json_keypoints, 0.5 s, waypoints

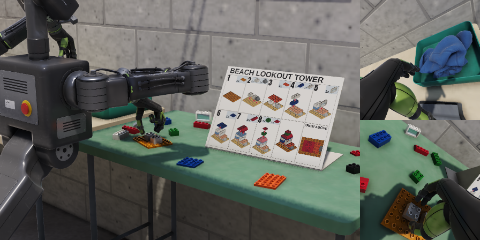R 418 -73 44, 1 -1 -100, 94 -34 1, 41, tips 15 19 124, 24 75 125, 6 75 125, -10 41 64, -21 39 59. L 451 414 249, 0 0 -100, -92 -39 0, 96, tips 15 12 123, 21 -106 124, 4 -106 125, -13 -107 122, -28 -104 102. Base. Camera -941 -1349 564, 74 62 -25, 64 -77 -1
{"right": {"points": [416.4, -72.5, 163.9, 389.0, -62.9, 43.5, 446.4, -84.0, 44.3], "thumb": [14.7, 18.6, 124.0], "index": [23.8, 74.6, 125.5], "middle": [5.8, 74.9, 125.1], "ring": [-9.8, 41.0, 63.6], "little": [-21.3, 39.0, 58.5]}, "left": {"points": [450.5, 414.2, 369.0, 397.4, 391.7, 248.9, 504.2, 437.2, 249.2], "thumb": [15.0, 12.0, 123.1], "index": [21.1, -105.7, 124.2], "middle": [4.0, -106.2, 125.3], "ring": [-12.5, -106.9, 121.5], "little": [-28.1, -104.4, 102.2]}, "base": [0.0, 0.0, 0.000]}

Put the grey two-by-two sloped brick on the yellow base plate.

{"right": {"points": [415.9, -72.6, 178.4, 388.3, -63.0, 58.0, 445.9, -84.2, 58.8], "thumb": [14.8, 18.7, 124.0], "index": [23.8, 75.1, 125.5], "middle": [5.7, 74.7, 125.0], "ring": [-9.8, 39.9, 65.8], "little": [-21.1, 39.3, 59.0]}, "left": {"points": [450.4, 414.1, 369.3, 397.3, 391.6, 249.2, 504.1, 436.9, 249.5]}}
